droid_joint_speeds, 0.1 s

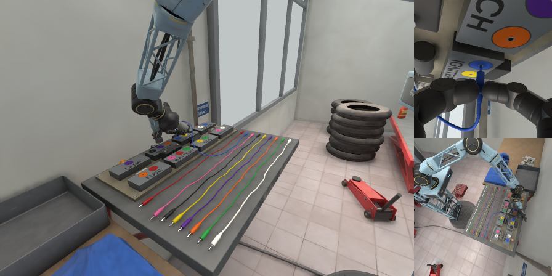R joints -21 71 -33 75 -23 41 19, 885 -162 65, 10 -70 -70, 99 14 -1, 2, tips 0 -16 158, 30 95 177, 0 9 160, -30 95 177. Torso joints 634. Base. Camera 416 526 378, 39 -84 -39, -91 -40 -5

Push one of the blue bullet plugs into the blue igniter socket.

[0.00, 0.01, 0.00, -0.01, 0.00, 0.00, 0.00, 1.00, 0.000, 0.020, -0.012, 0.000, 0.000, 0.000, 0.000, -0.038, -0.021, 0.000, 0.000, 0.000, 0.000, 0.000, 0.000, 0.00]
